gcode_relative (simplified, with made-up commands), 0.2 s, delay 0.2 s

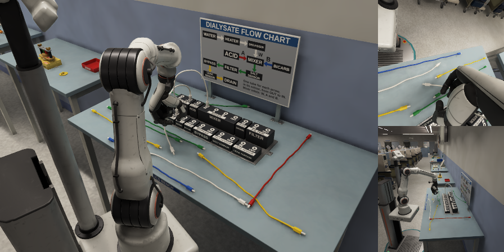R 403 348 131, 44 -25 -86, -63 60 -49, 9, tips 25 45 154, 25 89 157, 9 62 105, -14 57 94, -30 56 84. Base. Camera -116 -552 836, 44 69 -57, 82 -57 -5

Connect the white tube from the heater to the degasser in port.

G91 G1 X-15.4 Y1.8 Z-23.9 A1.1 B5.6 C8.6 S9.6
